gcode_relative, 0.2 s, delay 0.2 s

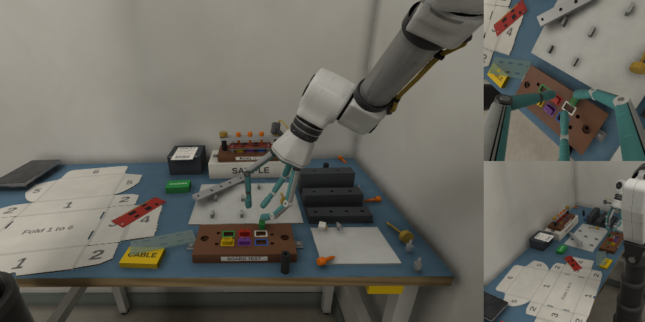R 313 -407 77, 5 44 -90, 6 -90 -43, 35, tips 0 -23 200, 21 12 199, -21 12 199. Base. Camera -220 -435 435, 91 11 -41, 10 -99 -4

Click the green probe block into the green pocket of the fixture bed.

G91 G1 X-0.1 Y1.8 Z-0.1 A-7.1 B1.2 C-1.1 S35.4
